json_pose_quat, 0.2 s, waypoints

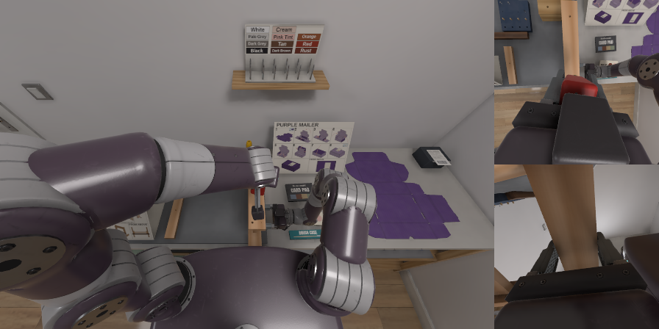R 324 -47 140, 2 100 0, -100 2 0, 70. L 317 -45 457, 47 -11 -88, -23 -97 0, 46. Base. Head -1 53. Camera 16 -2 922, 60 -1 -80, -2 -100 0
{"right": {"position": [0.324, -0.047, 0.140], "rotation": [0.504, -0.496, 0.506, 0.493], "gripper": 0.070}, "left": {"position": [0.317, -0.045, 0.457], "rotation": [0.029, 0.962, -0.111, 0.248], "gripper": 0.046}, "base": [0.000, 0.000, 0.000], "head": [-0.022, 0.925]}

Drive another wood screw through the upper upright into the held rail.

{"right": {"position": [0.324, -0.048, 0.141], "rotation": [0.504, -0.495, 0.507, 0.493], "gripper": 0.059}, "left": {"position": [0.316, -0.045, 0.452], "gripper": 0.037}}
